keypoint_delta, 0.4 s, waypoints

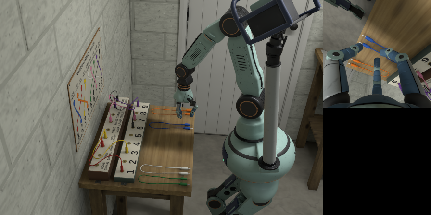R 120 1144 1577, -1 100 -2, -100 -1 5, 35, tips 0 -45 147, 13 8 147, -13 8 147. Base. Camera 1239, 1 57 82, 100 -2 0

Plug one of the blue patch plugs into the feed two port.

R514545497498501500498500506t500501500i500501500m501501500 B500500500
